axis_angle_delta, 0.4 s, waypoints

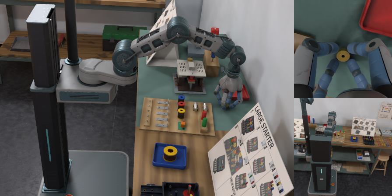R 705 -115 23, -1 0 -100, 84 -54 -1, 32, tips 0 -26 157, 25 0 158, 0 26 157, -26 0 158. Base. Camera 216 -1570 1017, 6 83 -55, 100 -3 6

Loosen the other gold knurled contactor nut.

position: -1.0 1.9 9.4; rotation: 0.00 -0.04 1.00 5.9; gripper: 3.2; thumb: 0.0 0.0 0.0; index: 0.1 0.0 0.0; middle: 0.0 0.0 0.0; ring: 0.1 0.0 0.0
base: 0.0 0.0 0.0
